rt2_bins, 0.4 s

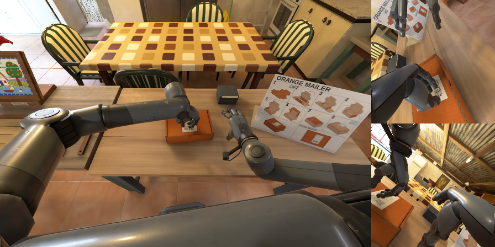R 441 -245 171, 56 -2 -83, 83 -4 56, 96, tips 16 -13 122, 29 106 124, 6 107 125, -18 107 121. L 509 -72 110, 5 30 -95, -14 95 29, 19, tips 17 -30 124, 25 -65 125, 6 -64 124, -14 -64 121. Base. Head -8 54. Camera 123 -11 670, 57 -8 -81, -14 -99 0

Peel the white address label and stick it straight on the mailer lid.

0 128 128 128 128 128 128 1 128 128 128 128 128 128 128 128 128 128 128 128 123 187 160 99 133 149 156 128 132 129 128 126 128 128 124 128 128 123 128 128 128 128 128 128
